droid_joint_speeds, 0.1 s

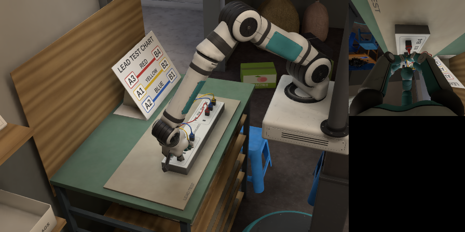R joints -46 44 101 146 -62 -61, 466 246 139, 13 -58 -81, 61 -60 52, 24, tips 0 -14 146, 14 -4 147, 14 19 147, 13 -17 93, -23 -8 147. Torso joints 810. Base. Camera -49 1282 1122, 36 -73 -58, -91 -40 -8

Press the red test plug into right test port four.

[0.00, -0.71, 0.73, 0.04, 0.77, -0.05, 0.85, 0.000, 0.000, 0.000, 0.000, 0.000, 0.000, 0.000, 0.000, 0.000, 0.000, 0.000, 0.000, 0.000, 0.000, 0.000, 0.000, 0.000, 0.000, 0.00]
